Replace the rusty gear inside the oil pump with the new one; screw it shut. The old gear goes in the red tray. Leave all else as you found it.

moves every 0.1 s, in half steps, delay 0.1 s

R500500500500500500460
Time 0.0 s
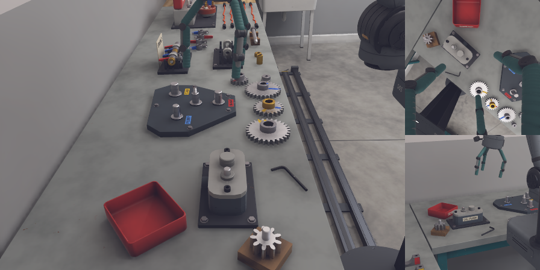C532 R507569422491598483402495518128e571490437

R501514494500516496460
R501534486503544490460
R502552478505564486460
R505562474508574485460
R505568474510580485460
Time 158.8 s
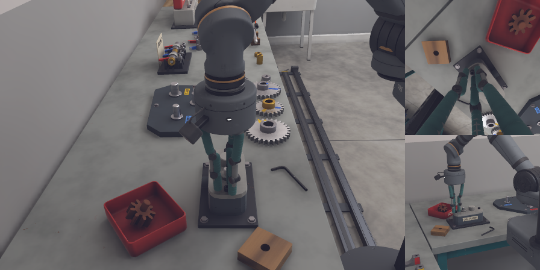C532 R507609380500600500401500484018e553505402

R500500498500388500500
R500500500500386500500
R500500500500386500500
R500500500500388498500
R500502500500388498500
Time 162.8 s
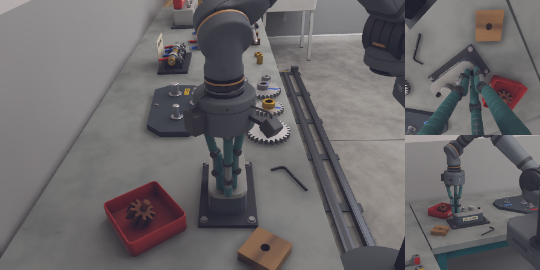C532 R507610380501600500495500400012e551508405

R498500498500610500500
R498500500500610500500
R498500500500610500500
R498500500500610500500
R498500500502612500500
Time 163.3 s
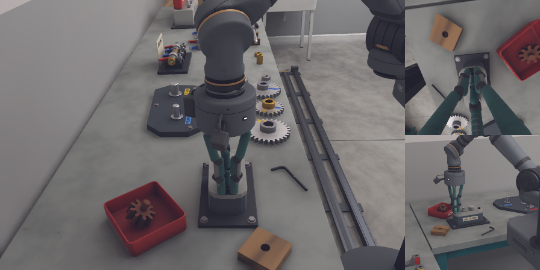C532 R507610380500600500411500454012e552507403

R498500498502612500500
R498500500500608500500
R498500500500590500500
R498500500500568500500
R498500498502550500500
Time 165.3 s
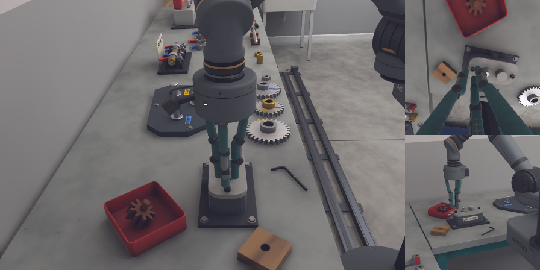C532 R507602380500600500423500563019e555503401

R500460498
R500486500
R500500500
hold
R500498500500500502540
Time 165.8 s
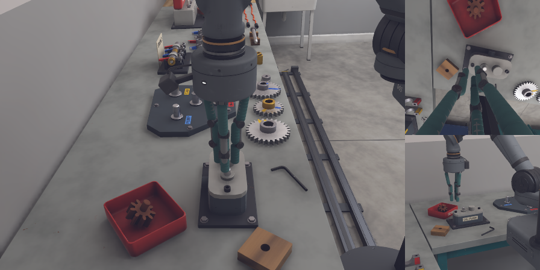C532 R507595380500600500423500563019e557501402

R498488498495500510540
R498476498492500519540
R498468500492500523540
R498466498490500523540
R496468498490500523540
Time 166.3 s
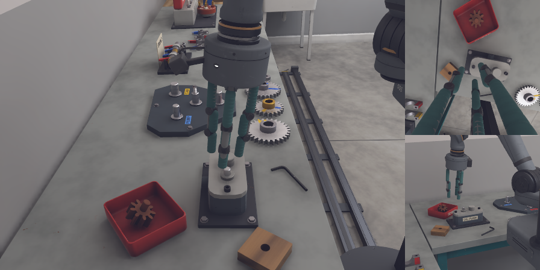C532 R506589380485599494423492564046e565495405

R496470500490500523540
R498468500490500523540
R498468500492500523540
R496468500492500523540
R496468498492500523540
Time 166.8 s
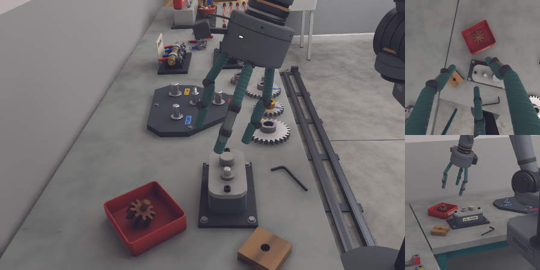C532 R505581379463592485426481565091e579488412

R498468498490500523532
R498468498490500523500
R498468500492500521500
R496468500492500521500
R496470500490500521500
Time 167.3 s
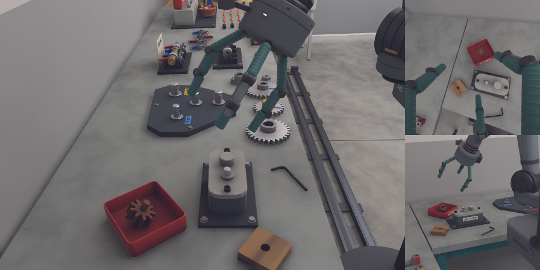C532 R505572379444580477431471567127e592485416

R498472500492500521500
R498482500495500514500
R500494498
R498500500500500500500
hold
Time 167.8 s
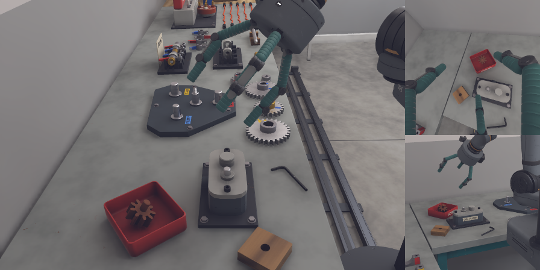C532 R504567379435571473435467569127e599485419

hold
hold
hold
hold
hold
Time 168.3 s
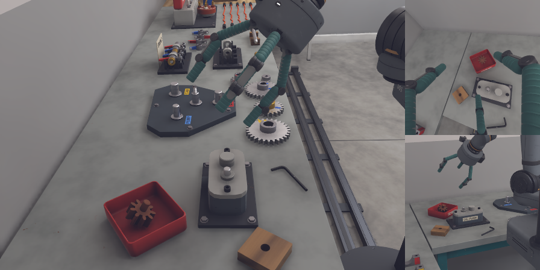C532 R504567379435571473435467569127e599485419

hold
hold
hold
hold
hold
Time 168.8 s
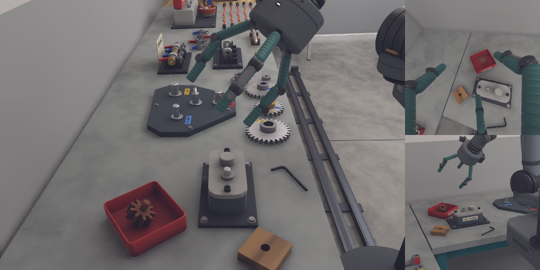C532 R504567379435571473435467569127e599485419

done
